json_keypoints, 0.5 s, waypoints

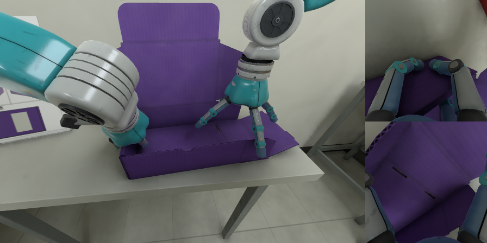R 412 -168 50, -2 1 -100, -100 -4 2, 126, tips 0 -101 104, 97 0 107, 0 97 107, -97 0 108. L 428 86 28, 54 9 -84, 57 69 44, 14, tips 0 16 123, 14 0 123, 0 -12 122, -10 0 122. Base. Head -6 38. Camera 162 -9 272, 78 -8 -62, -10 -99 0
{"right": {"points": [414.7, -169.1, 169.6, 484.8, -164.7, 48.0, 338.9, -171.0, 51.3], "thumb": [0.0, -100.6, 103.8], "index": [96.8, 0.0, 107.4], "middle": [0.0, 97.2, 107.2], "ring": [-96.8, 0.0, 107.5]}, "left": {"points": [363.8, 75.2, 129.1, 438.0, 97.8, 35.9, 418.2, 74.0, 20.8], "thumb": [0.0, 16.3, 122.9], "index": [14.0, 0.0, 122.9], "middle": [0.0, -11.5, 122.4], "ring": [-10.0, 0.0, 122.4]}, "base": [0.0, 0.0, 0.000], "head": [-0.103, 0.663]}

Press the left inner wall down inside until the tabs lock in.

{"right": {"points": [416.3, -181.2, 164.7, 488.4, -209.2, 47.4, 342.5, -215.3, 50.2], "thumb": [0.0, -96.3, 105.9], "index": [97.2, 0.0, 107.0], "middle": [0.0, 97.1, 107.4], "ring": [-97.8, 0.0, 106.9]}, "left": {"points": [361.8, 73.4, 120.9, 434.6, 92.1, 26.9, 423.3, 78.0, 17.5], "thumb": [0.0, 6.6, 118.3], "index": [0.4, 0.0, 116.2], "middle": [0.0, -1.0, 117.2], "ring": [-0.4, 0.0, 117.0]}}
